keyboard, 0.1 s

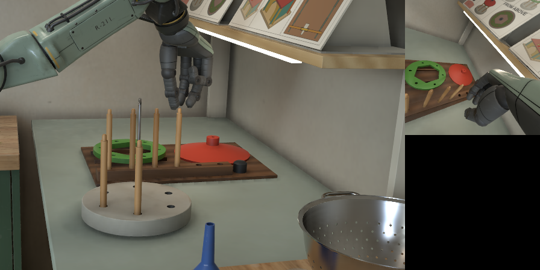R -32 241 1205, 0 100 -1, 53 1 85, 19, tips 19 37 149, 31 75 150, 8 75 150, -13 49 79. Base. Camera 436, 1 25 97, 100 -5 0

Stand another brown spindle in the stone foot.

> f1 w18 q3 x1
